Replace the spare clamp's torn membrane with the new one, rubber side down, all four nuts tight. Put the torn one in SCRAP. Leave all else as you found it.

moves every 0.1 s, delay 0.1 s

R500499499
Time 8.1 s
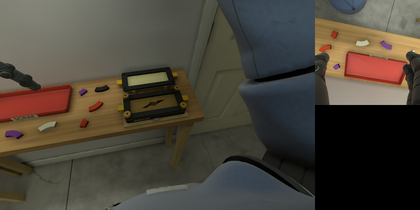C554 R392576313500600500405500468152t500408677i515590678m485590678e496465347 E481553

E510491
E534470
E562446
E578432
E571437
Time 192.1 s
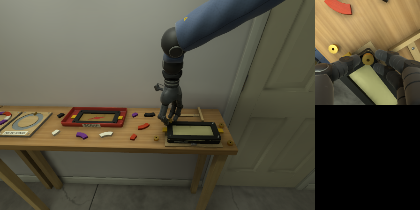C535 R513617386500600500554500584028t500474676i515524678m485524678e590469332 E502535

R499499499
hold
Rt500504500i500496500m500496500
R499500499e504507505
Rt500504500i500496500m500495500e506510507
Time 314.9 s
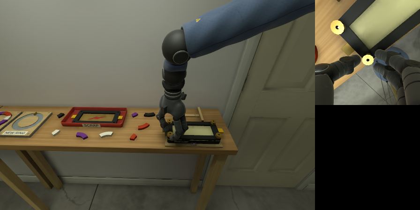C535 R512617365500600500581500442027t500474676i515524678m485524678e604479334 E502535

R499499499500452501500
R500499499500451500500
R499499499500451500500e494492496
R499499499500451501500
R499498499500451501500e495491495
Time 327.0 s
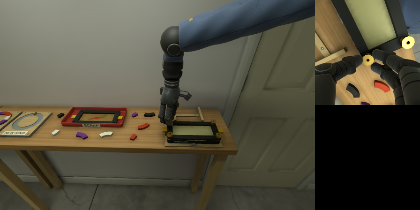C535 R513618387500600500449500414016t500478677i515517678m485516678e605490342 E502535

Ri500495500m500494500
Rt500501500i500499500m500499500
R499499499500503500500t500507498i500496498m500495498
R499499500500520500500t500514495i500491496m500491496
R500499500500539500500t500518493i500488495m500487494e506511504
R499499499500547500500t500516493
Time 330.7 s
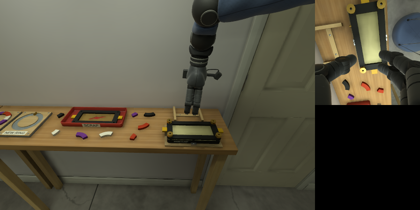C535 R539596380499600499478499402037t500470675i515530677m485530677e630480320 E502535

R546526508500496499500t500499502i500500501m500499501e529520493
R545526508500496500500t500506499i500495499m500494499e527520492
R538522507501495500500t500497502i500502501m500501501
R527517505501495499500
R513515502t500496501m500503501
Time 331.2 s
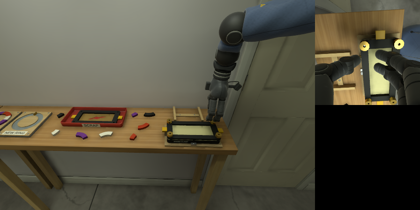C535 R562610384499600500487499401029t500474676i515525677m485525678e642489316 E502535

R503515500
R499512499
R498507499
R499503499
hold
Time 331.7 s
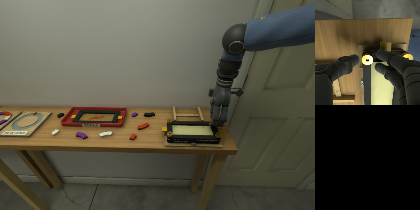C535 R565617385500600500488500401034t500471677i515527678m485527678e643492317 E502535

hold
R498498499
hold
hold
R498499499t500505500i500495500m500495500
R498500500
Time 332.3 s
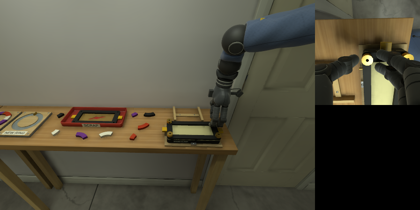C535 R565617385500600500488500401033t500471677i515527678m485527678e643492318 E502535

Rt500505500i500495500m500495500
Rt500505500i500495500m500495500
Rt500505500i500495500m500495500
Rt500505500i500495500m500495500
Rt500499500i500495500m500495500
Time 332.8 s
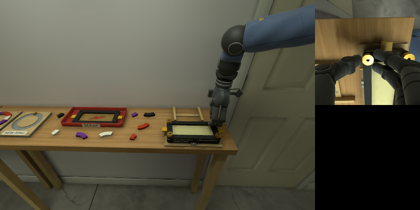C535 R564617385500600500488500401018t500479677i515519678m485519678e643492318 E502535

Ri500495500m500495500
Ri500499500m500494500
R499499499500503500500t500501500i500499500m500499500
R499499500500520500500t500508497i500495498m500496498
R499499500500538500500t500512496i500492497m500493497
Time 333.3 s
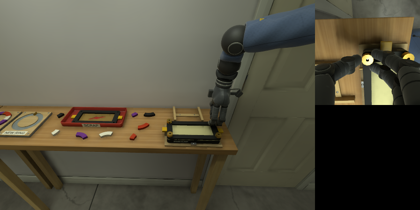C535 R564617385500600500483500401017t500477677i515517678m485515679e643493318 E502535

R499499499500547499500t500512496i500492497
R499498498500549499500t500512496i500491497m500492497
R498498498500540500500t500513495i500491497m500490496
R498498499500521500500t500514495i500492497m500488495
Rt500515494m500487494
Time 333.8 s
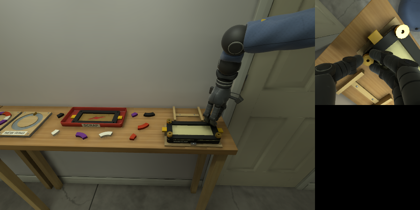C535 R565618385500600500420500440011t500480676i515512677m485515678e646499319 E502535

R498498499500501500500
hold
Rt500509497i500496498m500493497
Rt500501500i500499500m500499500
R497497499t500499500i500501500m500501500
R497496500t500497500i500503500m500502500
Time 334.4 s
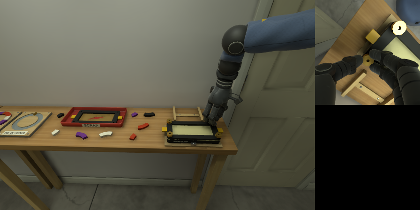C535 R565617385500600500419500442013t500479677i515513677m485516678e646499319 E502535

R498492500t500497500i500504500m500503500
R498485500t500494500i500511500m500509500e499492496
R499475498500497500500t500485500i500521500m500517500
R499463495500491500500t500478500i500526500m500523500
R499454489500481500500t500481500i500522501m500522500
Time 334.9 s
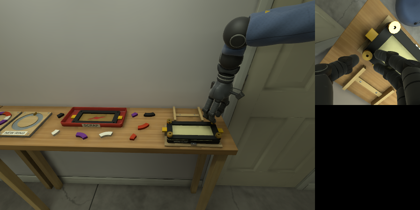C535 R564608384499600500422500437045t500464677i515532678m485531678e646494315 E502535

R498449483500467500500t500489500e500472478
R498450479500458500500i500506500e499470475
R498455479500456500500e499474476
R498465481500461499500m500501500e498478479
R498476486500471499500e494476482
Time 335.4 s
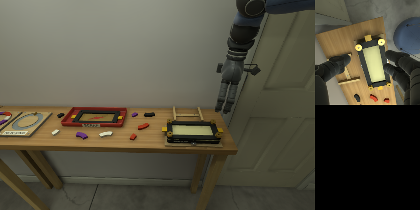C535 R564584375500600501480501402070t500453677i515545678m485545678e646479303 E502535

R498486491499483500500e493479486
R499493496499493500500
R500497499500498500500
hold
R499499499
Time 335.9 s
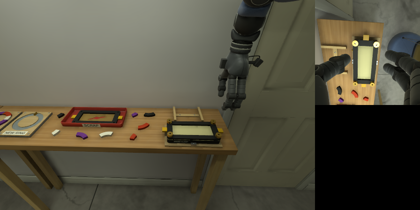C535 R564580373500600500496500400070t500453677i515545678m485545678e644473298 E502535

hold
hold
hold
hold
hold
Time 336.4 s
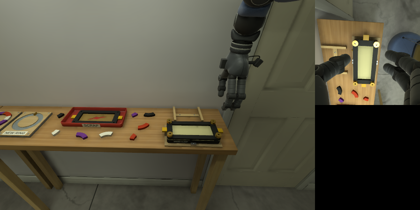C535 R564581373500600500496500400070t500453677i515545678m485545678e644473299 E502535

hold
hold
hold
hold
hold
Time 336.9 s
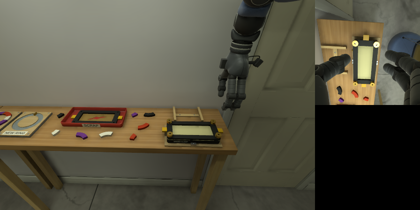C535 R564581373500600500496500400070t500453677i515545678m485545678e644473299 E502535

done
